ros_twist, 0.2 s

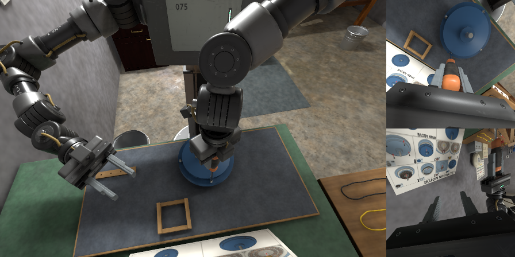R 600 -167 276, 47 88 -6, -88 47 0, 46. L 509 34 212, 1 0 -100, -60 80 0, 29. Base. Camera 736 9 672, -58 -6 -81, -5 100 -4

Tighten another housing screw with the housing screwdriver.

right_twist: {linear: {x: 0.000, y: 0.000, z: 0.000}, angular: {x: 0.00, y: 0.00, z: 0.00}}
right_gripper: {position: 0.046}
left_twist: {linear: {x: 0.001, y: 0.002, z: 0.032}, angular: {x: 0.00, y: -0.01, z: -0.62}}
left_gripper: {position: 0.000}
cmd_vel: {linear: {x: 0.000, y: 0.000}, angular: {z: 0.00}}
